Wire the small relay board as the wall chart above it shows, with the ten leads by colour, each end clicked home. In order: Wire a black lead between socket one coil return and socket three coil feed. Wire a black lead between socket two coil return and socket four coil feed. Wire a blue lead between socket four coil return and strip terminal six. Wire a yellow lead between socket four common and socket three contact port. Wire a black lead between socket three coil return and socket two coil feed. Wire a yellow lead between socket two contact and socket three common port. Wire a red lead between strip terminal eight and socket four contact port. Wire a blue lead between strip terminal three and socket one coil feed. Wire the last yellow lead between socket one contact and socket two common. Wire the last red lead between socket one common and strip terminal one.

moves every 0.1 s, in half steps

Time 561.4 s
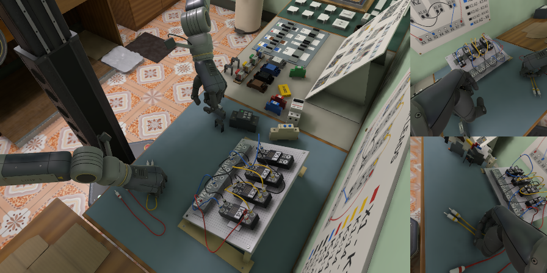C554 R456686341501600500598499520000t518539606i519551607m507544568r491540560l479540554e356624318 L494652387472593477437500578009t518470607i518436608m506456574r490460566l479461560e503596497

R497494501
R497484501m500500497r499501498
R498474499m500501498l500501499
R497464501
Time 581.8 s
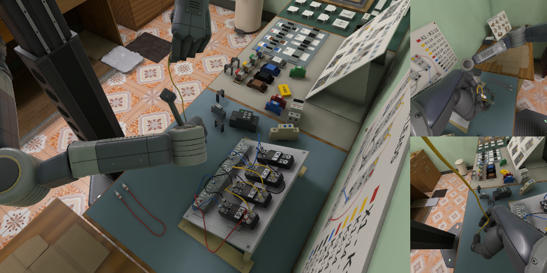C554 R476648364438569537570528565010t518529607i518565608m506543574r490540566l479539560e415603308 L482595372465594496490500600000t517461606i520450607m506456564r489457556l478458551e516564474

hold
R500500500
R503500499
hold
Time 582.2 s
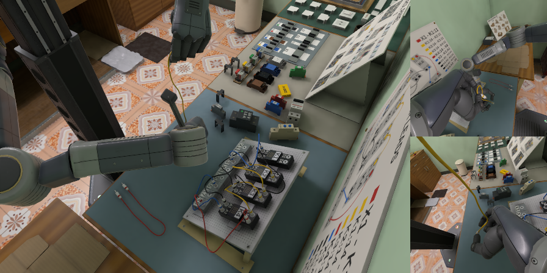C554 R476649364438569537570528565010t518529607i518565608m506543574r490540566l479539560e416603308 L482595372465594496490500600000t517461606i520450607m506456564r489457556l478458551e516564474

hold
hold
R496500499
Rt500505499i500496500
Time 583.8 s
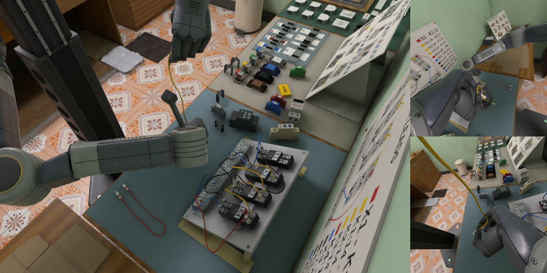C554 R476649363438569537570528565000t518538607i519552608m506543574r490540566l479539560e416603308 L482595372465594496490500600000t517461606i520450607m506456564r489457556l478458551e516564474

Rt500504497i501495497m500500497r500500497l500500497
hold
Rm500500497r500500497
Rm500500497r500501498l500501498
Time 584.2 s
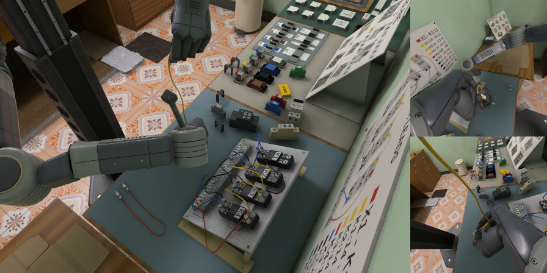C554 R476649363438569537570528565000t518538606i519551608m506544570r490540563l479539557e416603308 L482595372465594496490500600000t517461606i520450607m506456564r489457556l478458551e516564474

R498498499 L500502500
R506494496498506495500r500501499 L507516498498498499500
R519488490495510492500 L518528498496496501500
R529480485490516486500 L533526503496492501500
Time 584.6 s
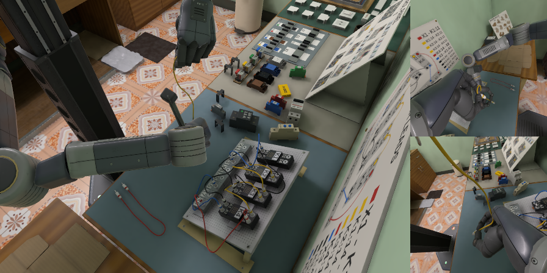C554 R480647362443572538575527561000t518538606i519551608m506544569r490541561l479540555e415602307 L485599371465593494488502599000t517461606i520450607m506456564r489457556l478458551e516567475

R538474482488522481500e488474485 L547516506494490500500e495522526
R544470478484526479500 L555518507492490499500e494526530
R545470476484526479500 L559526507490490498500e493536525
R545470476485526477500 L562534505490488498500e492542527
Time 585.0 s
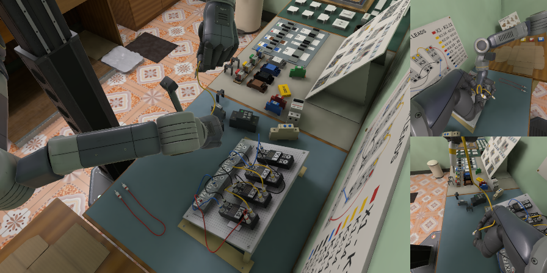C554 R490642357462584538588520543000t518538606i519551608m506544569r490541561l479540555e413596304 L498604372466593485481508598000t517461606i520450607m506456564r489457556l478458551e515573481

R545470476485526477500 L562536505490488498500e491546524
R546470478485526477500 L562536505492488499500e492542516
R546470478487526478500 L563534503490488498500e491542512
R544472478485526477500 L560534505490490498500e491538514
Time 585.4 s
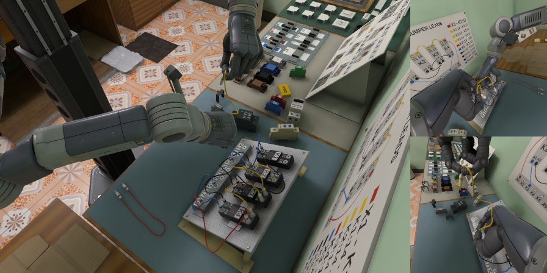C554 R502636352484593534597508523000t518538606i519551608m506544569r490541561l479540555e411591302 L512612373468591476472515595000t517461606i520450607m506456564r489457556l478458551e512582486

R544474480485526477500 L560536505490490498500
R544470480485526477500 L560536505490488498500
R544472480484526479500 L560536505492488499500
R544478480484526479500 L560536505492488499500
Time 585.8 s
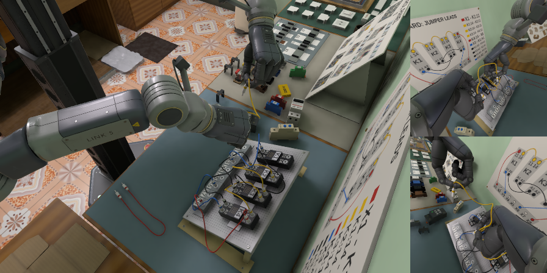C554 R513630347505597524600494503000t518538606i519551608m506543569r490541561l479540555e411586301 L526620374470590467465522591000t517461606i520450607m506456564r489457556l478458551e510592488

R544486480485526477500 L561536503490488498500
R542496479485526477500 L561536503490488498500e492538493
R539506480487526478500 L559536502490490498500e493534489
R537518479485526477500 L555540501490490498500
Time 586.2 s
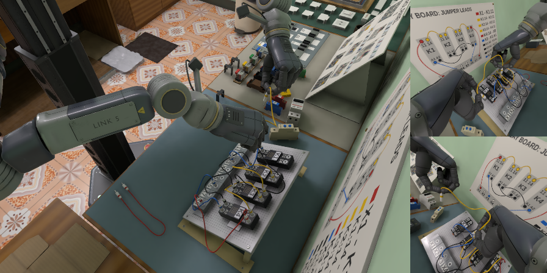C554 R523630341524596510596477485000t518538606i519551608m506543569r490541561l479540555e415584302 L540628374474587458458529586000t517461606i520450607m506456564r489457556l478458551e508600487

R535530479485526477500 L554544498490488498500
R535536481485526477500e520552520 L550548497492488499500
R532540482484526479500 L546550495492488499500
R527538484487522483500 L537546492492490499500
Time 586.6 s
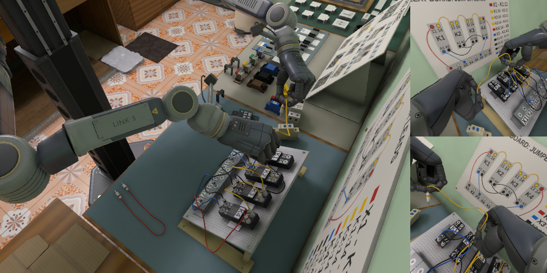C554 R531638337539592494588461472000t518538606i519551608m506543569r490541561l479540555e419594307 L551639373478584450450534580000t517461606i520450607m506456564r489457556l478458551e506610483

R520534486490516486500t501505498 L528540493494494500500
R516532486i501495497m500500499r500500499l500500499 L517532493
R511532487t501506497r499500498 L509524493
R505518491t500507497i501494497m500501498 L502512494
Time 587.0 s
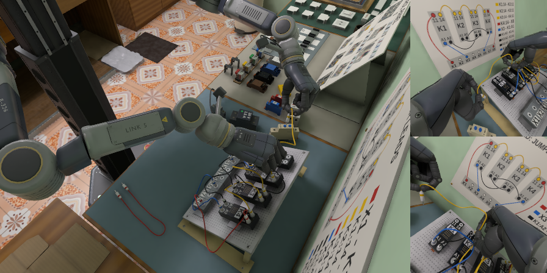C554 R535646334542590489584456468000t518538606i519551608m506544568r490541560l478541555e421603311 L555646371478583448449536578000t517461606i520450607m506456564r489457556l478458551e504615478

Rt501507496i502494496r500501498l500500499
R497498501t501508496i502493496m500501498r500501498l500500498 L497498501
Rt501509496i501492495m500500498
Rt499509495m500500498r500501498l500501498
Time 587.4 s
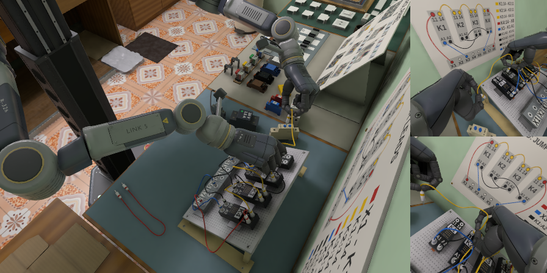C554 R535646334543590489584456469000t518539606i521550608m506545565r490542558l478541553e421603311 L555646371479583448449536578000t517461606i520450607m506456564r489457556l478458551e504616478

Rt500510495m500500498
Ri501491494r500501498
Ri502491494m500500498
R496498499498502499500l501500499
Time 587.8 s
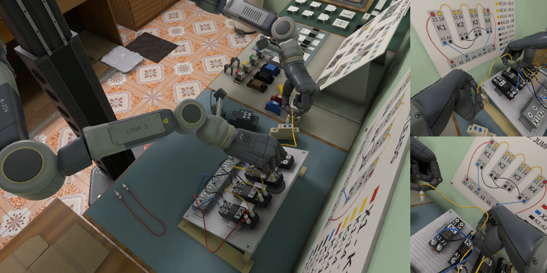C554 R535646334543590489584456469000t517539606i520550608m506545563r490543556l478542552e421603311 L555646371479583448449536578000t517461606i520450607m506456564r489457556l478458551e504616478

R497498497491504501500
R499500497486508503500
R501502498483510507500e527488514
R500504500483508507500m500501500
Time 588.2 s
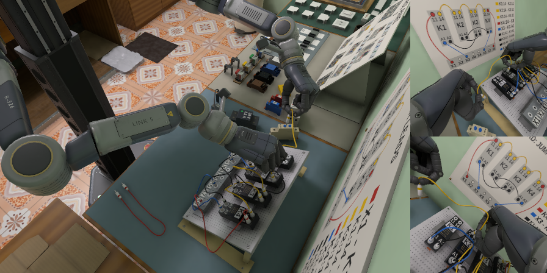C554 R536646333539589477584456469000t517539606i519550608m506545563r490543556l478542551e424602313 L555646371479583448449536578000t517461606i520450607m506456564r489457556l478458551e504616478

R500504500489504502500
R500504500496502501500
R504502506
R511498510
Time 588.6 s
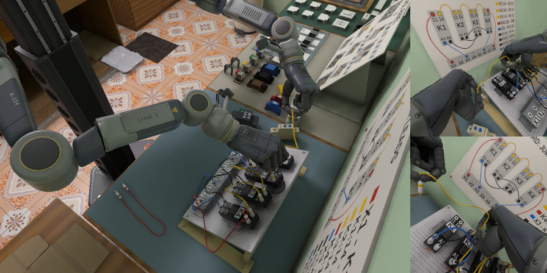C554 R537647334538589474584455469000t517539606i519550608m506545562r490543556l478542551e427602315 L555646371479583448449536578000t517461606i520450607m506456564r489457556l478458551e504616478

R515496512
R515494512
R516498510
R513502505
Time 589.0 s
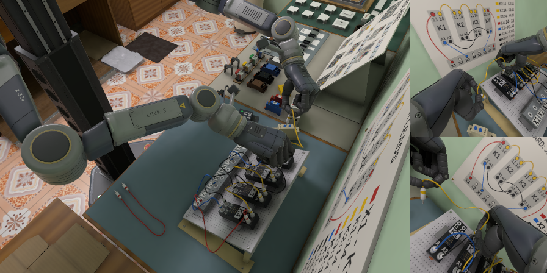C554 R541647336538589474584455469000t517539606i519550608m506545562r490543556l478542551e431602318 L555646371479583448449536578000t517461606i520450607m506456564r489457556l478458551e504616478

R510508502
R505512498
R501510498
R498502499
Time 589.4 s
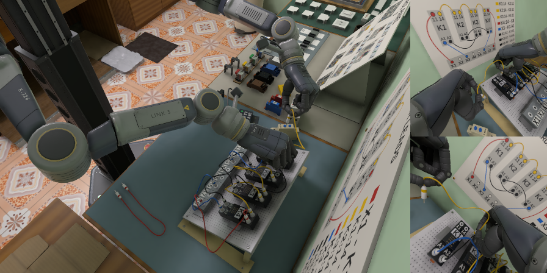C554 R543649336538589474584455469000t517539606i519550608m506545562r490543556l478542551e432603320 L555646371479583448449536578000t517461606i520450607m506456564r489457556l478458551e504616478

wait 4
R496498499
hold
hold
hold
R490486503e500486494
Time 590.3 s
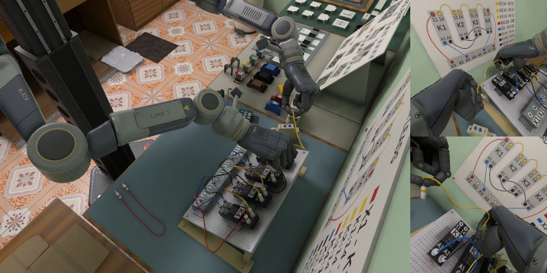C554 R542649336538589474584455469000t517539606i519550608m506545562r490543556l478542551e432603320 L555646371479583448449536578000t517461606i520450607m506456564r489457556l478458551e504616478

R485474505
R483476500
R481484493
R482494485
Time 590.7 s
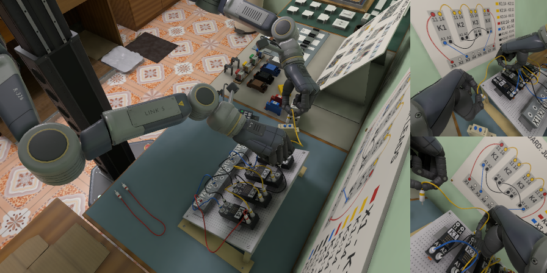C554 R539645336538589473584455469000t517539606i519550608m506545562r490543556l478542551e430600317 L555646371479583448449536578000t517461606i520450607m506456564r489457556l478458551e504616478

R483502483
R486506486
R493504491
hold
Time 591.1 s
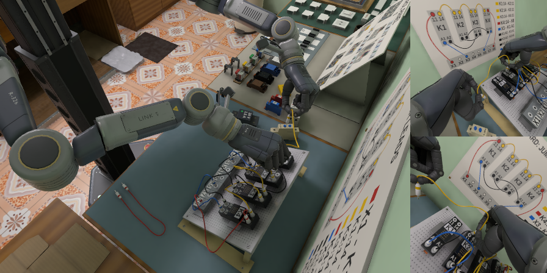C554 R537646333538589474584455469000t517539606i519550608m506545562r490543556l478542551e427601315 L555646371479583448449536578000t517461606i520450607m506456564r489457556l478458551e504616478

hold
hold
R497502501
R499504502
hold
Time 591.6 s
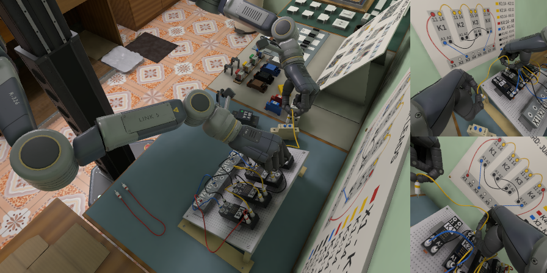C554 R538646333538589474584455469000t517539606i519550608m506545562r490543556l478542551e427602315 L555646371479583448449536578000t517461606i520450607m506456564r489457556l478458551e504616478

R497500501
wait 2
R498500499
R499502497
R499504497
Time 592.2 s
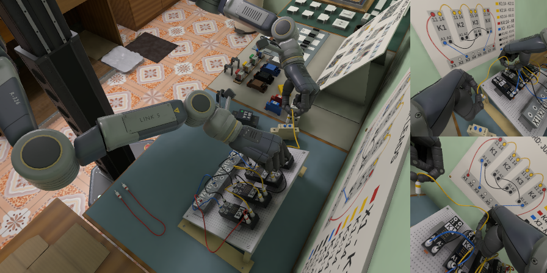C554 R538647333538589474584455469000t517539606i519550608m506545562r490543556l478542551e428602315 L555646371479583448449536578000t517461606i520450607m506456564r489457556l478458551e504616478

R499504497
R499506497
R497508497
hold
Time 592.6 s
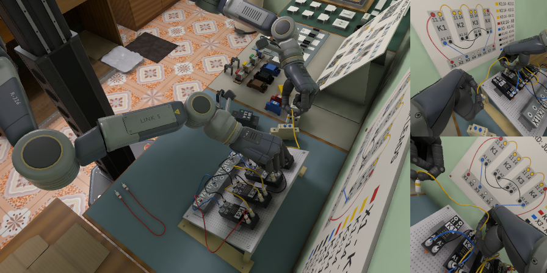C554 R538648333538589474584455469000t517539606i519550608m506545562r490543556l478542551e427602316 L555646371479583448449536578000t517461606i520450607m506456564r489457556l478458551e504616478

R499506496
hold
hold
R499510496t502512494i502489493
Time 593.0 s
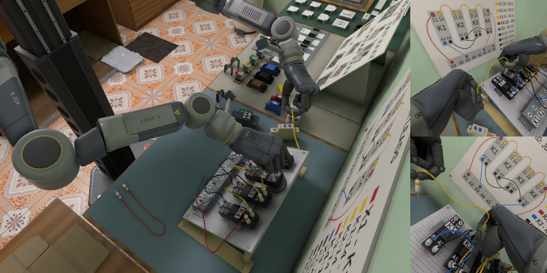C554 R538648332538589474584455469000t517539606i519550608m506545562r490543556l478542551e427603316 L555646371479583448449536578000t517461606i520450607m506456564r489457556l478458551e504616478

R500514494t502516490i503485489
R502516494t503517490
R503520492i503485489
R503524491
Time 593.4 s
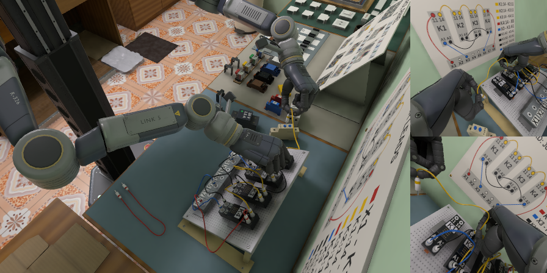C554 R538649332538588474584455469000t518540605i520550606m506545562r490543556l478542551e428603316 L555646371479583448449536578000t517461606i520450607m506456564r489457556l478458551e504616478

R504526489
R503524486
hold
R503516492
R502518494
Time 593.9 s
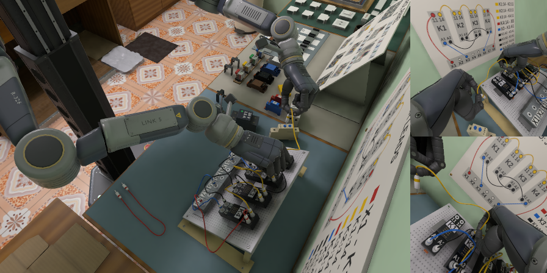C554 R539650332538589474584455469000t518540605i520550606m506545562r490543556l478542551e428604317 L555646371479583448449536578000t517461606i520450607m506456564r489457556l478458551e505616478

R500518494e503500503
R498518493
R498514495
R499510496
